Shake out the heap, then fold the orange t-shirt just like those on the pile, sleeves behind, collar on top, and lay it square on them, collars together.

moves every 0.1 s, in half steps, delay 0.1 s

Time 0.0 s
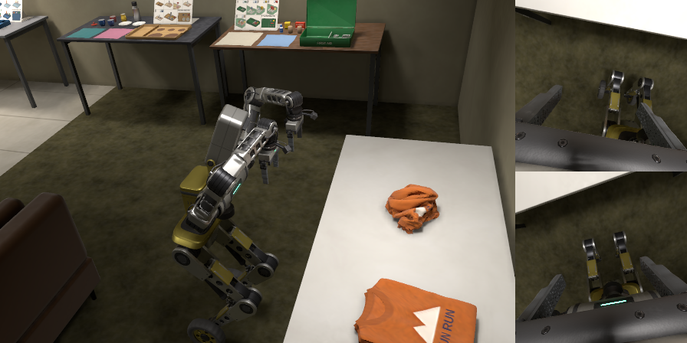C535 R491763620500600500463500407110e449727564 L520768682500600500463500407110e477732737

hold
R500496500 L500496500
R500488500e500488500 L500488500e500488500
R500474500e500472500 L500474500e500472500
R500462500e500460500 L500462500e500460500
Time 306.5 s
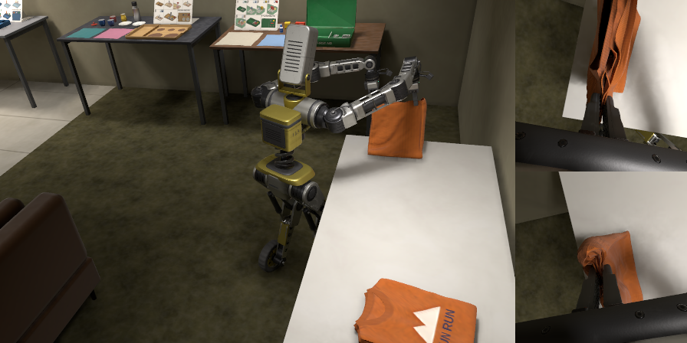C535 R678772765520598491470497405007e635722704 L632772778521597490471497404007e551730796

R496448495514498496500 L494448496514498498500
R496446495515498495500 L494446496514498498500e495460478
R496446495515498495500e496482471 L495446498514500498500
R489450500515502495500e493478475 L492450506514502496500
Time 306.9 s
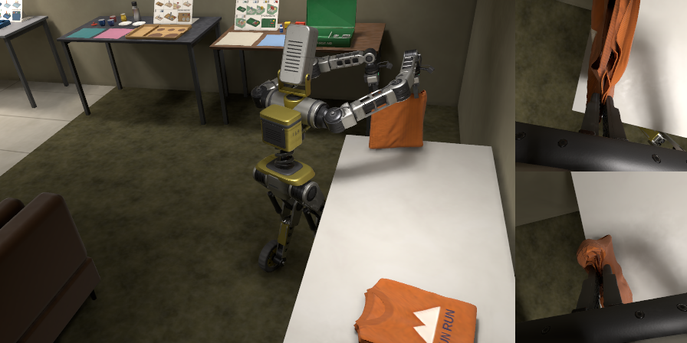C535 R677760764523597501472508404007e635719698 L631760777522597501472508404007e550722792

R484452507515504495500 L487454515515504495500
R481454511517506494500 L483454521517506494500
R480454509517506494500 L482454519517506494500
R482454508517506494500 L484452518517506494500
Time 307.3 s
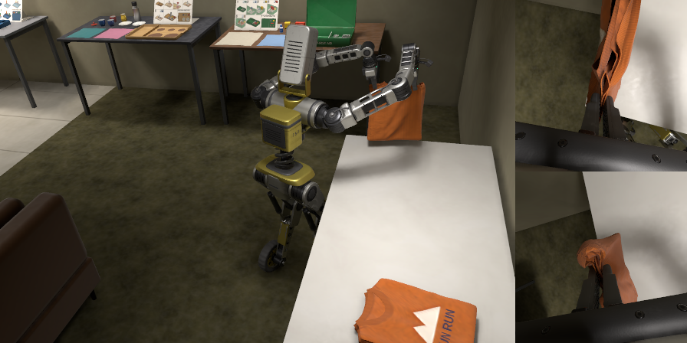C535 R674750765527595512469521407007e633716693 L628750780526596512469520407007e546716794

R481456511517506494500 L483454521517506494500
R471462519519510494500 L478464534517510494500
R462470528518512492500 L470470546516512493500
R458472534518512492500 L467474554518512492500e451474553
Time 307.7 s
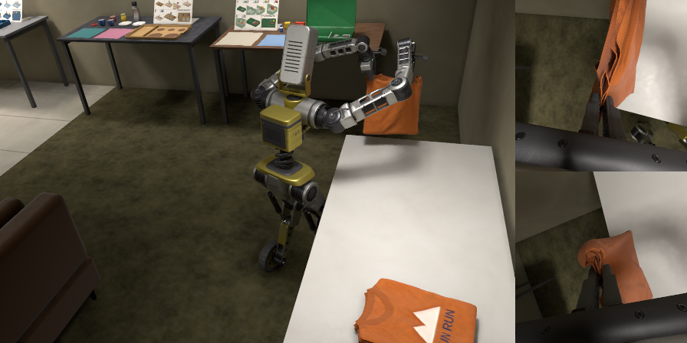C535 R668741769533592523465534413007e632714690 L624741786532592522465533413007e540711800

R456474533518512492500 L465474553518512492500
R458474532518514492500e489480500 L466474551518514492500
R458474532518514492500 L468474552518514492500
R458474532518512492500 L467474552518512492500
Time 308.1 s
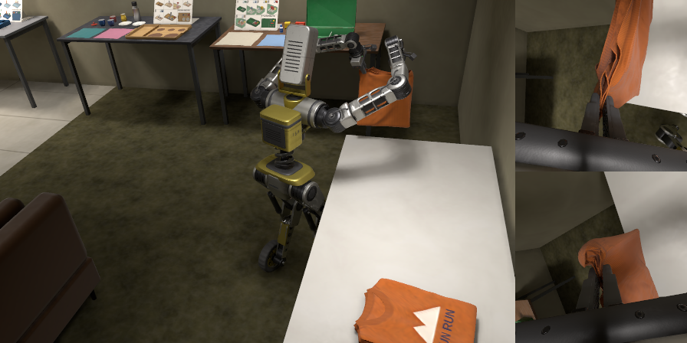C535 R659736776541586531459547422007e631710690 L616736798540586531459547422007e529707811

R458474532518512492500 L467476552516512493500
R457482535517514490500 L467482554516512491500
R456490538515514489500 L468490556513512490500
R455492540513512490500e483476530 L468494556513512490500e440506542
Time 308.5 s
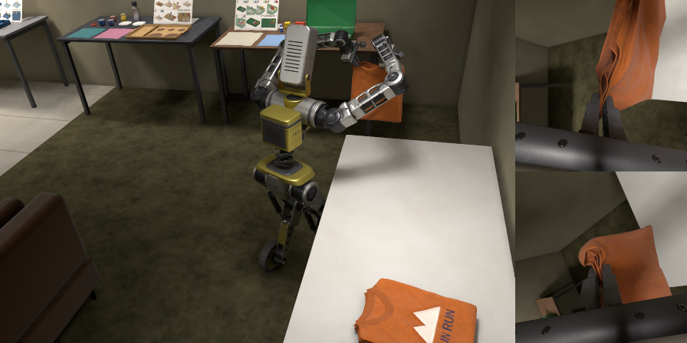C535 R649731783550578537456560433007e628706694 L609731809549579537456559432007e518707820

R455492540513512490500e480474533 L467494554514512492500
R456494538513512490500e481478535 L466492555514512492500
R456494539516512491500e480480538 L466494555513512490500
R456494539516512491500e477480541 L468494556513512490500
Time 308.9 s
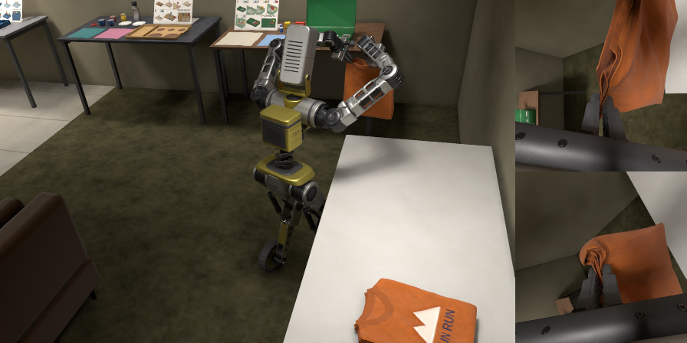C535 R640730792559571539455569443007e624701702 L602730821558571540455569443007e504710829

R457494535513510490500e475482542 L470494551513512490500
R472496521508506494500e484488527 L481496531
L493498510
L502500499
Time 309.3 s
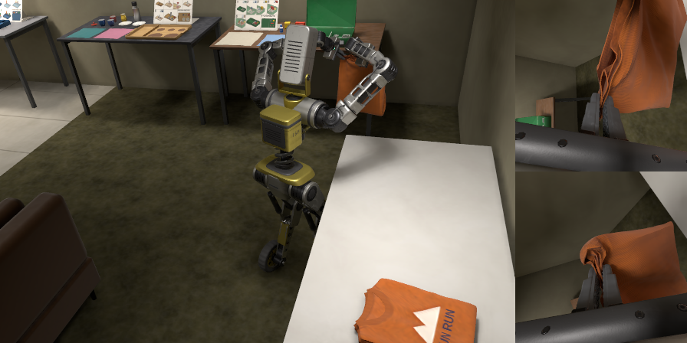C535 R632729798565564540456575451007e621699708 L597729830565565540456575451007e496713833

hold
hold
hold
R500498500 L500498500
